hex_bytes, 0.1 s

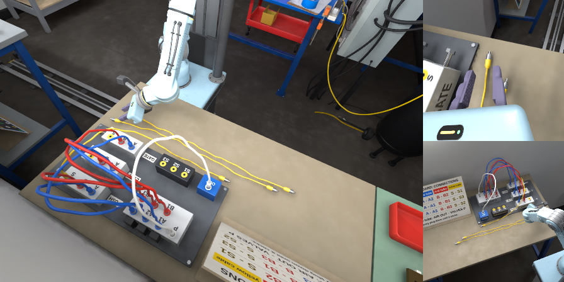R -256 614 534, -80 60 0, 0 0 100, 33. Camera 665, 8 82 56, 100 -9 0

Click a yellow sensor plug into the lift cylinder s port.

7F87F4885800800800A96
